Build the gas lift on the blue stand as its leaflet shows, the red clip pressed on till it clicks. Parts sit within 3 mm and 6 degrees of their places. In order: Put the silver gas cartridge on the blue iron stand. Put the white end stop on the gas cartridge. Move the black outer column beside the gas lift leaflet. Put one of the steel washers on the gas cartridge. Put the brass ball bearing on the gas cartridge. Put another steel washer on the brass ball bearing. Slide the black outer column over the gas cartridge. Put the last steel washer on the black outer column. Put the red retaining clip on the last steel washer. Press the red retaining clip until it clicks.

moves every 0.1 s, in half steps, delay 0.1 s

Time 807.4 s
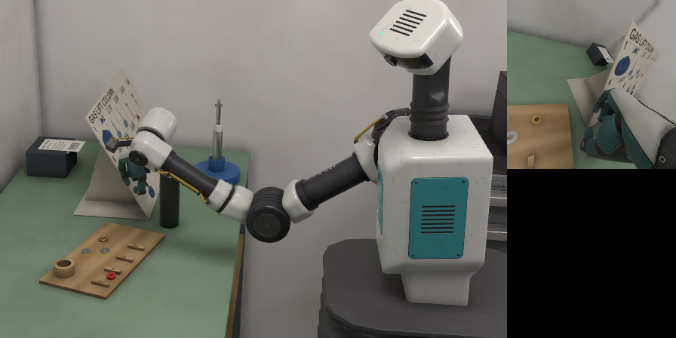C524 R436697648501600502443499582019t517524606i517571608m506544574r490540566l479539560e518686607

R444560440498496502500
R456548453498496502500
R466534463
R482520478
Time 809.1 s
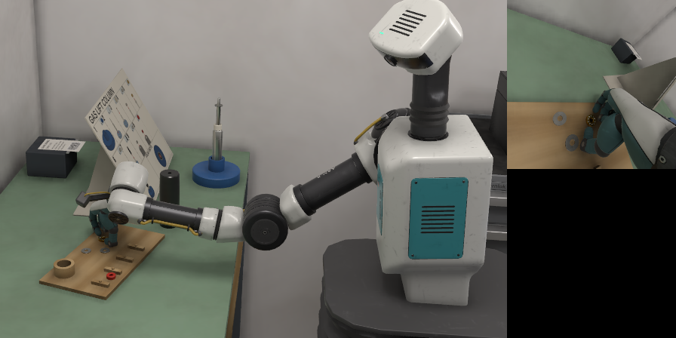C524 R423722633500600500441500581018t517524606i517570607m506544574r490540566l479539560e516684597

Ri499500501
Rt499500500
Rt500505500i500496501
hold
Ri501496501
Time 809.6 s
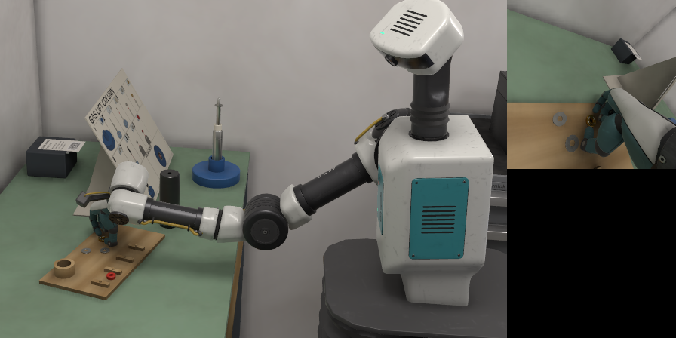C524 R422722634499600500441499581015t517526606i517568607m506544574r490540566l479539560e516684597

Ri500496501
Ri500496501
Rt500502501i500496501
Rt500503501i500496501
Rt500503500i500496500
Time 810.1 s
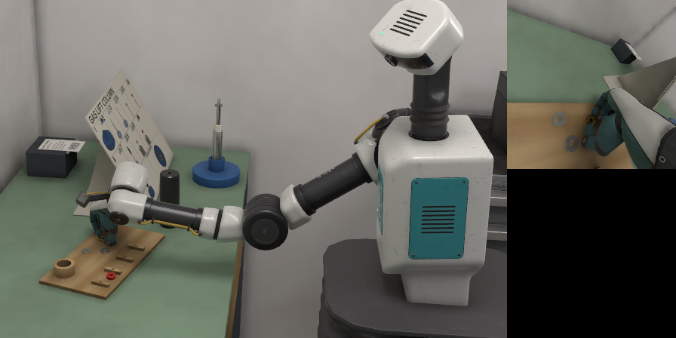C524 R422722634499600500441499581010t517529606i518564607m506544574r490540566l479539560e516684597

Rt500501499i500499499
Rt501504497i501495497m500500498r500501498l500501498
Rt501508496i501492496m500500497r500500497l500500497
Rt501508497m500500497r500500497l501500497
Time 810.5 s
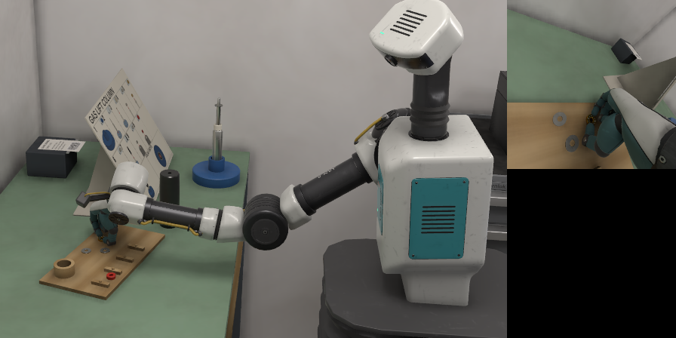C524 R422722634499600500441499581008t518531606i518562607m506544573r490540565l479539558e516684597

Rt501509497i502490497m500500497r500500497l501500497
Rm500500497r500500497
Ri502490496m500500497r500500497l500500498
Rm500500497r500500497l500500498
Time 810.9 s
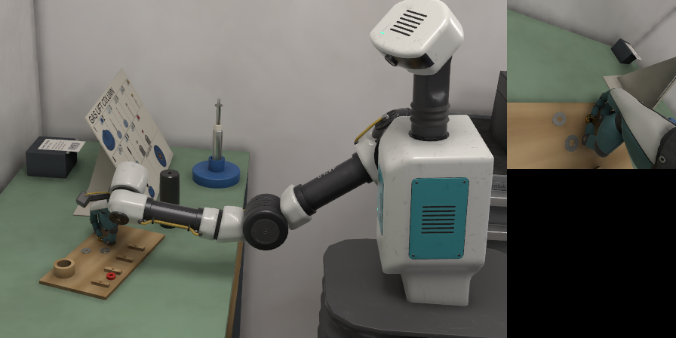C524 R422722634499600500441499581007t518531606i518562607m506544569r490540561l479539555e516684597

hold
Rt500509496m500500497r500501498l500501498
R503498496
R503486496m500500497r500501498
R505472497
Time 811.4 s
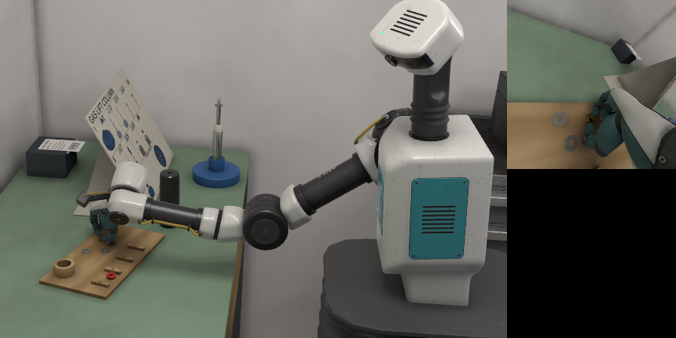C524 R423722634499600500441499581007t518531606i518562607m506544565r490541558l479540552e516684597

R508460502m500501498r499501499l500501499
R516452511500502500500
R528444524500506500500
R540434536502508500500r500502499
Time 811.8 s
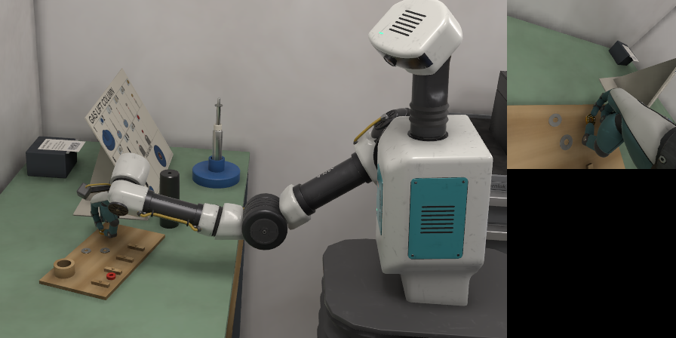C524 R424716634500600500441500581008t518531606i518562608m506545563r490542557l478541551e516684597

R550426546502510500500
R556422558502512500500
R556424566502512500500
R556430570500510500500
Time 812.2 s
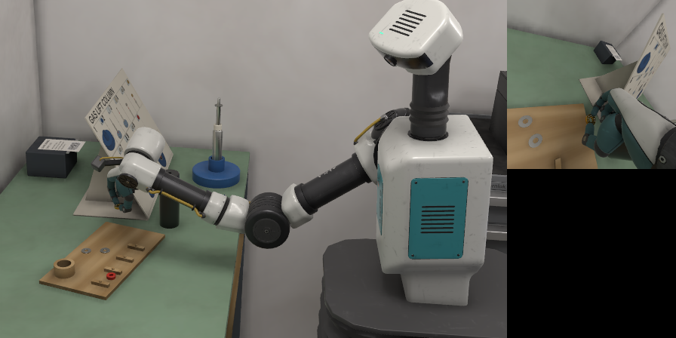C524 R433702644499600501447499585008t518531606i518562608m506545562r490543556l478541551e518686603

R552432577500510500500
R549436581500510498500
R549440583500510498500
R551442585500510498500
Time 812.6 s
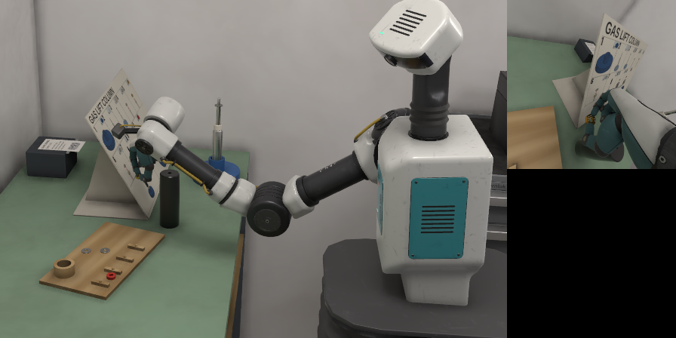C524 R442691657499600501452498588008t518531606i518562608m506545562r490543556l478541551e519685615

R553444586500510500500
R555446586500510500500
R557450586500510500500
R556450588500510500500
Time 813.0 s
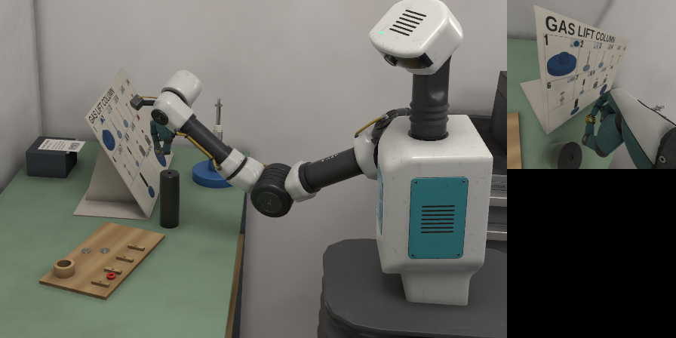C524 R453679676500600501459499591008t518531606i518562608m506545562r490543556l478541551e523680630

R555452586500510500500
R555452586500510498500
R557452586500510498500
R557452586500510500500
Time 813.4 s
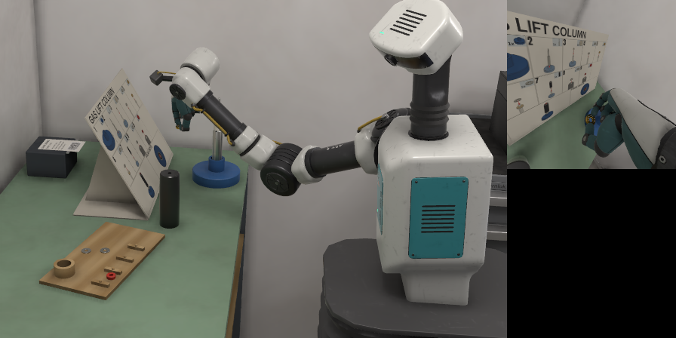C524 R464671694500600501466500594008t518531606i518562608m506545562r490543556l478541551e528673645

R558454587502510502500
R558458587502508502500
R560462589500510500500
R559472585500510500500
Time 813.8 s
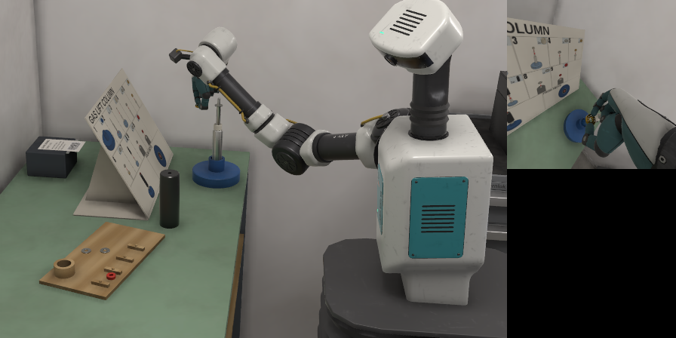C524 R474663710500600501471499596008t518531606i518562608m506545562r490543556l478541551e536665656

R554484580500508500500
R544492566500506500500
R534498547500504502500
R521500527
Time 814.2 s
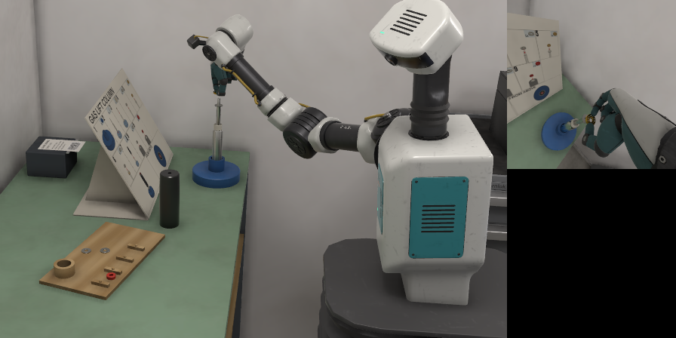C524 R485659729500600500477500597008t518531606i518562608m506545562r490543556l478541551e541658663

R510500510502502500500
hold
R501496496
hold
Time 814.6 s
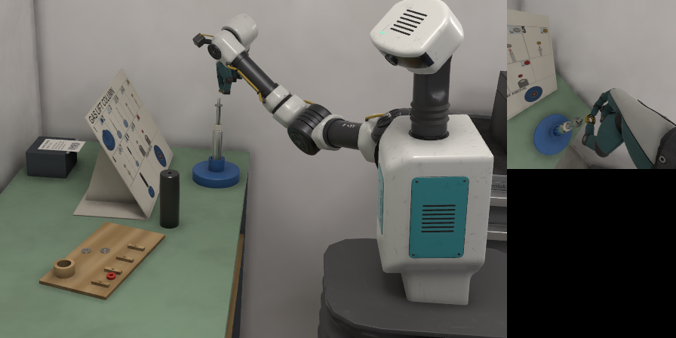C524 R488660733500600500479500598008t518531606i518562608m506545562r490543556l478541551e543657665

R503498496
R497506495
R489514494
R489520494
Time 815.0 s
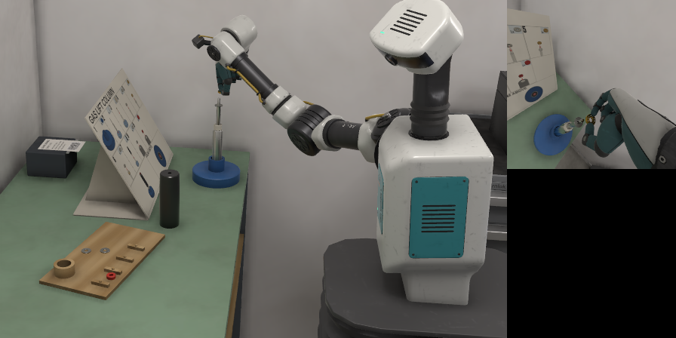C524 R487660732500600500479500598008t518531606i518562608m506545562r490543556l478541551e544657664

R495520495
R501520496
R503518496
R503518496
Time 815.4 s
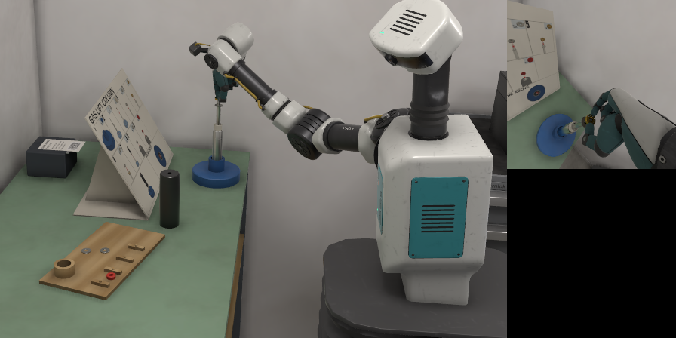C524 R486666732500600500479500598008t518531606i518562608m506545562r490543556l478541551e544659664

R503516496
hold
R502500498
hold
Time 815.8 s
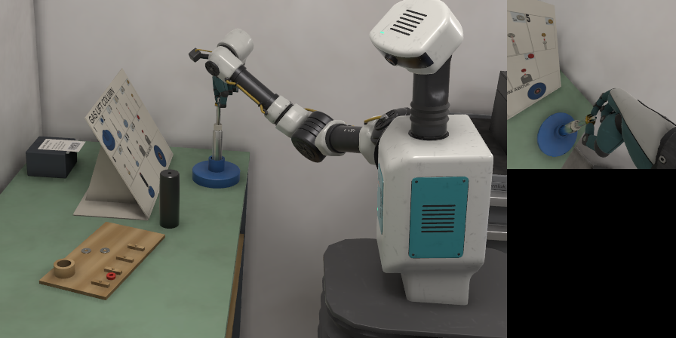C524 R486669732500600500479500598008t518531606i518562608m506545562r490543556l478541551e546661664

hold
R503496496
hold
Rt500504498i500495497
Rt499500500i500499500
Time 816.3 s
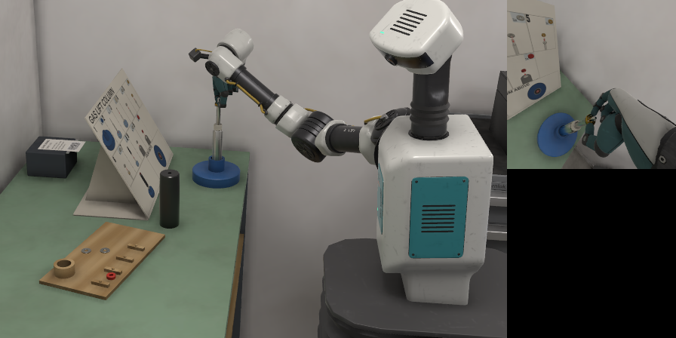C524 R486669732500600500479500598008t518531606i518562608m506545562r490543556l478541551e546661664

Rt500498500i500502500
Rt500495501i500504500
hold
Rt500498500m500500502r500499501l500499501
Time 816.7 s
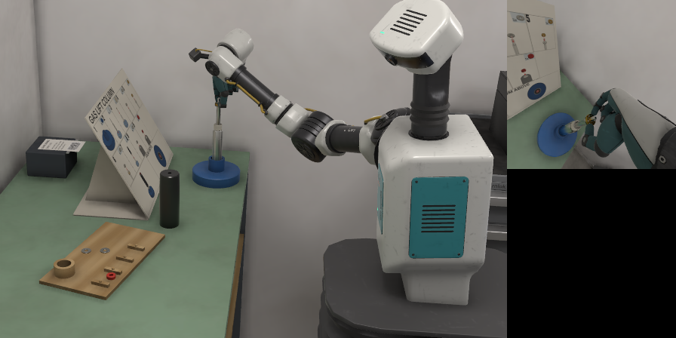C524 R486669732500600500479500598011t518529607i518564608m506545562r490543556l478541551e546661664

Ri500501500m500499506r500499502l501498503
Rm500498507r500498506l501498505
R503486496t499497500i499504500m500499507r500499504
R503468496m500500506r500499506
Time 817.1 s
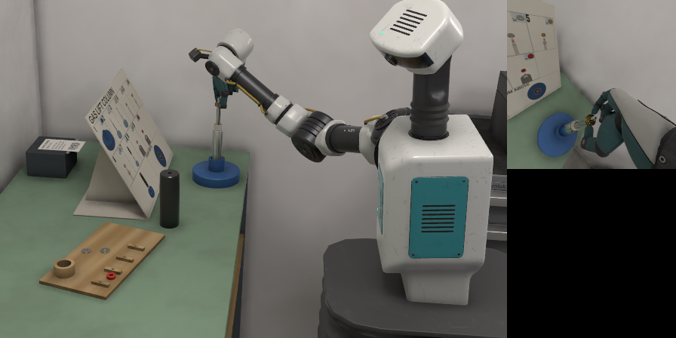C524 R486669732500600500479500598014t518527607i518567608m506543568r490542559l479539554e546661664

R501448494r500499505l500500502
R496436489r500499503
R484448468500502498500r500500502l500500502
R465476438
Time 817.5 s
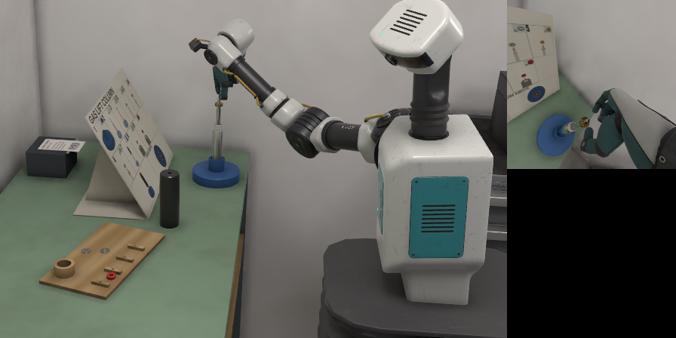C524 R485661731500600500479500598018t517524607i517570608m506543574r490540565l479539557e541658663

R452508413501502496500l500500502
R447526406501502496500
R445534406501504496500
R447536406
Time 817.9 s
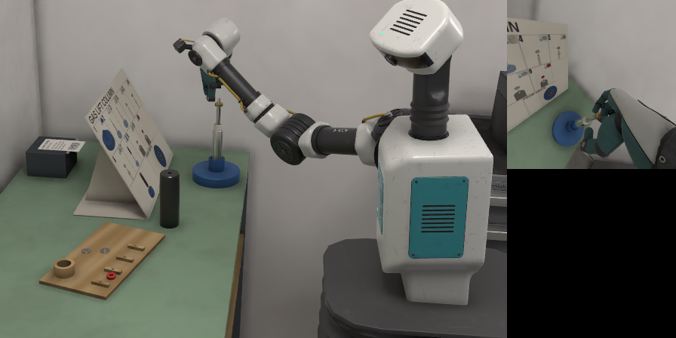C524 R477661717502600500480500598019t517523607i517570608m506543574r490540566l478539559e532661655

R449538407
R449540407500502500500
R449540407
R451542407498502498500
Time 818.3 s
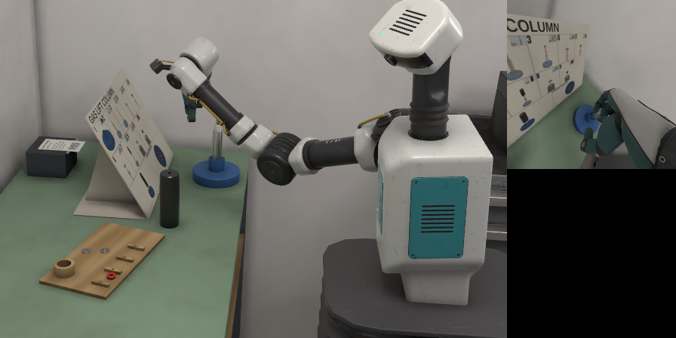C524 R466669699503600501482500598019t517523607i517570608m506543574r490540566l478539560e525669644

R453540405498502498500
R456540404
R456540404498502500500
R458540404498502502500
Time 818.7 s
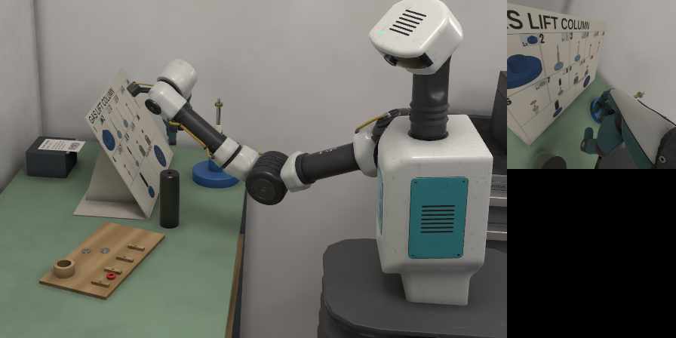C524 R456678680504600500483500599019t517523607i517570608m506543574r490540566l478539560e518675629

R456542404498504502500
R457544406
R455546406500502502500
R457548408500502502500
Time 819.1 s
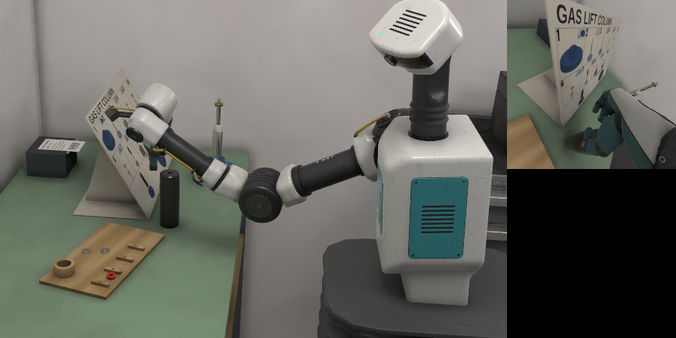C524 R447687662503600499485501599019t517523607i517570608m506543574r490540566l478539560e514678614

R457552408500502502500
R458552410500502502500
R459552408502502502500
R460552411501502504500
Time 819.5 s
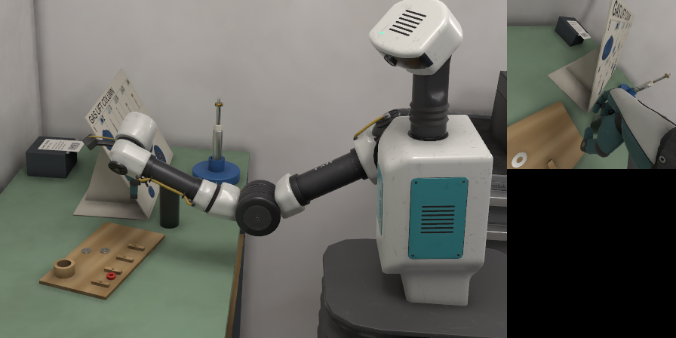C524 R437698644502600499487501599019t517523607i517570608m506543574r490540566l478539560e512679601

R462552413501502504500
R466548422
R474538436500502502500
R481526453
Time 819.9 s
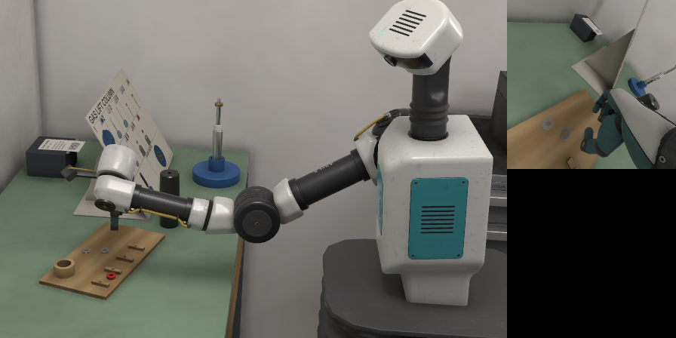C524 R430707629501600500488500599019t517523607i517570608m506543574r490540566l478539560e510676590

R490514469
hold
hold
hold
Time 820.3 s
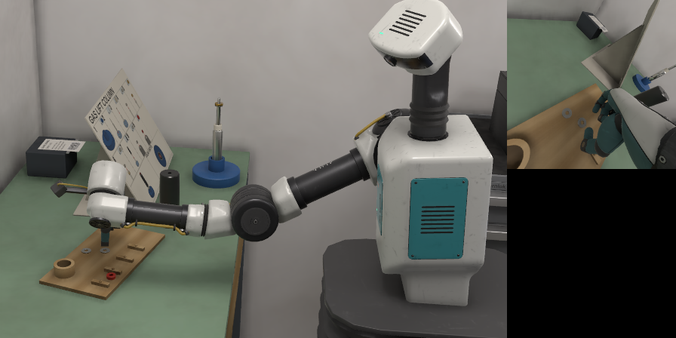C524 R426713620500600500489500599019t517523607i517570608m506543574r490540566l478539560e509674586

hold
hold
R502510500
R500524500
R502532500502500500500
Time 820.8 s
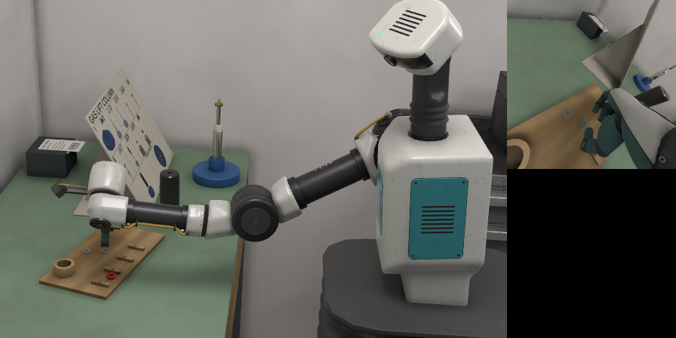C524 R426714620500600499489501599019t517523607i517570608m506543574r490540566l478539560e509674587

R500530500
R502528500
R502522498
R504512499
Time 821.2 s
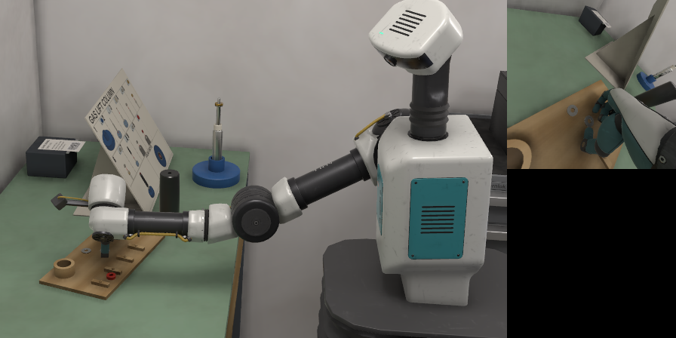C524 R426721621500600500489500599019t517523607i517570608m506543574r490540566l478539560e509675587

hold
hold
Rt501505500i501495501
hold
hold
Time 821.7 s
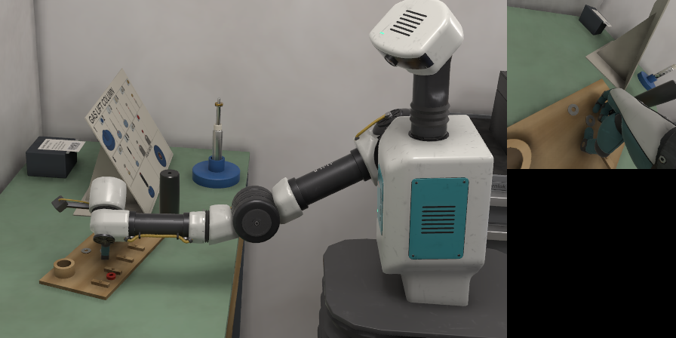C524 R426722621499600500489500599017t517524607i517569607m506543574r490540566l478539560e510675587

R503502496i500495500
Ri500495500
Rt500502500i500495500
Rt500503500i500496500
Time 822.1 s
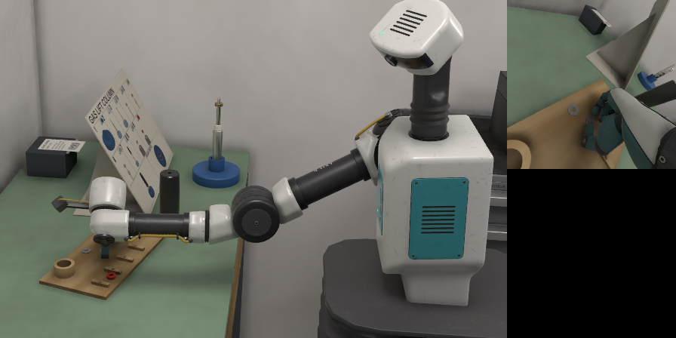C524 R426722621499600500489500599010t517528606i518563607m506543574r490540566l478539560e510675587

Rt500504500i500496500
Rt500501499i500499499
Rt501503498i501497498m500500499r500500498l501500498
Rt501505497i501494497m500500497r500500497
Rl501501497
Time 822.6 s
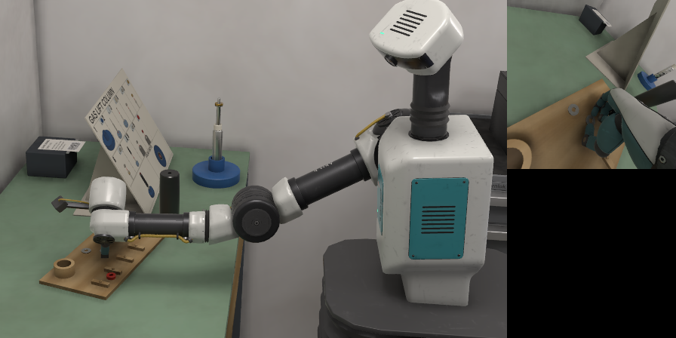C524 R426722621499600500489500599008t517530606i518561607m506543574r490540566l479539559e509675587

Rm500500497r500500497
Rm500500497r500500497l501500498
Rm500500497r500500497l500500498
hold
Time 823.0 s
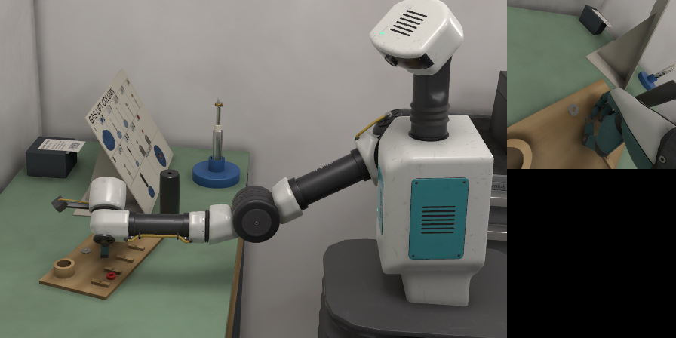C524 R426722621499600500489500599007t518530606i518562607m507544569r490540562l479540556e510675587

Rm500500497r500500497l500500498
hold
R504494499m500500497r500501497l500501498
R504482499
R504468503t499504497m500501498l500501498
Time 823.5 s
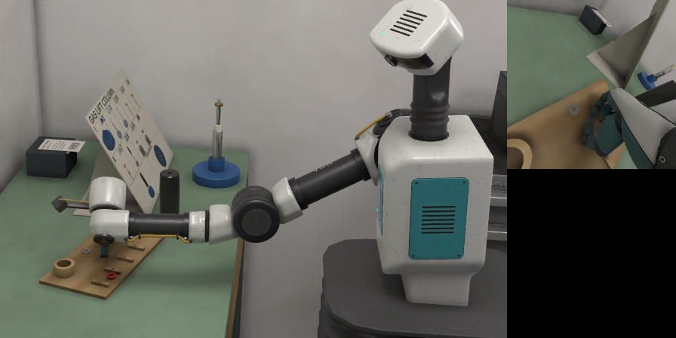C524 R426722621500600500489500599007t518530607i518562608m507544565r491540558l479540553e510675587

R505458507500498500500t499504498r499501499
R512454523500492500500
R520448543498486500500
R529440563498484498500m500501499r500502499l500501500
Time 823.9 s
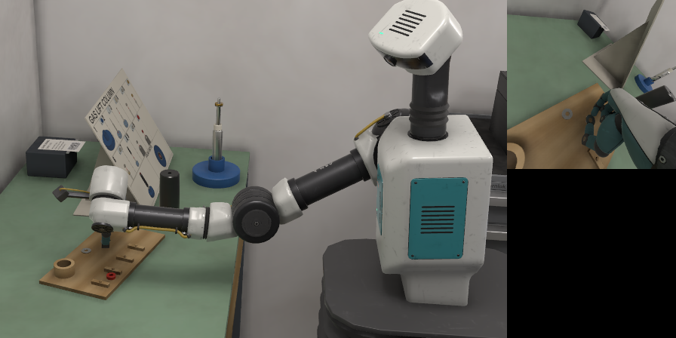C524 R426716622500600500488500599008t518531607i518562608m507545563r490542557l478541551e510676588

R534434578498480498500
R538434589498478498500
R541436592498478498500
R541436592500478498500
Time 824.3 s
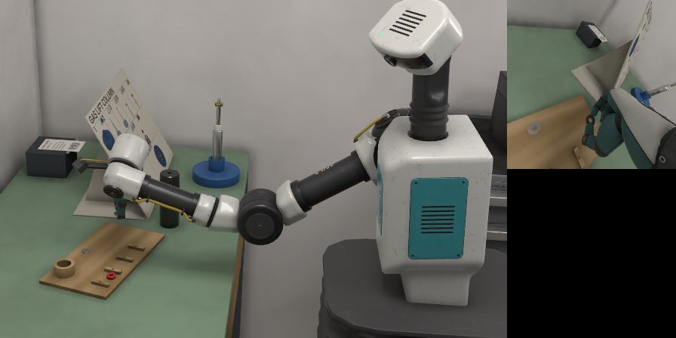C524 R433703638501600499474502596008t518531607i518562608m506546562r490543556l478542551e513681597

R543438592500478498500
R545440594500478500500
R545442592500480500500
R547442593500480500500
